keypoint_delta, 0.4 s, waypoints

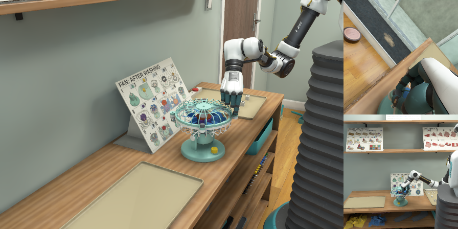R 218 454 1037, 0 100 0, -20 0 -98, 2, tips 16 35 123, 16 60 125, 6 45 63, -10 43 56, -22 41 51. Base. Camera 627, -1 41 91, 100 2 0

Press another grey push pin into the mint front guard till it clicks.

R500498501501501507498501491t500493500i500507500m500500501r500500501l501499501 B500500500
